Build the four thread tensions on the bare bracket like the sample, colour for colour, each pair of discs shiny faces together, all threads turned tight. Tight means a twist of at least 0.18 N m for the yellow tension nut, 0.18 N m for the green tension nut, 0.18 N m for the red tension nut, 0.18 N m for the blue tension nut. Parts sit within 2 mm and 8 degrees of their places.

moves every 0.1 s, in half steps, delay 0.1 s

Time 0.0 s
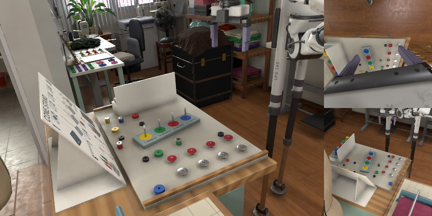C525 R552551460500600500563500422110e616523405

hold
B504497496
B514490487
B528481475
B538473465
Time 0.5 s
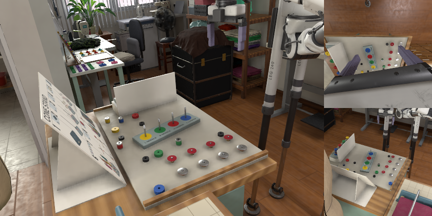C525 R548550463500600500561500421110e611523405

B543469460
B542469461
B536474467
B524483478
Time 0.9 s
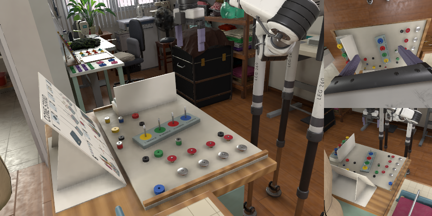C525 R519551477500600500552499414110e578523413

B510493490
hold
hold
hold
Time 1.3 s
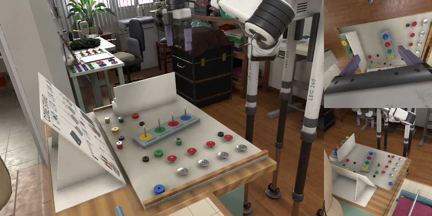C525 R513550481500600500549499413110e565523416

hold
hold
hold
hold
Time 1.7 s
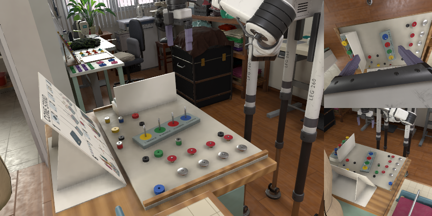C525 R513551481500600500549500413110e566523416

hold
R490510494500500500460
R477522487500500500460
R455540477500500500460
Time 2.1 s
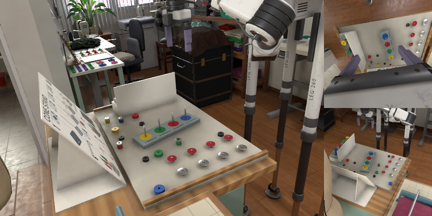C525 R511553480500600500549499413110e565525416

R439556467
R429566461500500500460e481532494
R428568460500500500460e493508499
R427568458499498503466e490504503
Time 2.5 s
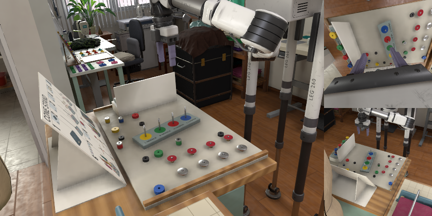C525 R499564473501600500549499413059e562530415

R427566458499498503500
R425568459
R423570460
R425570459
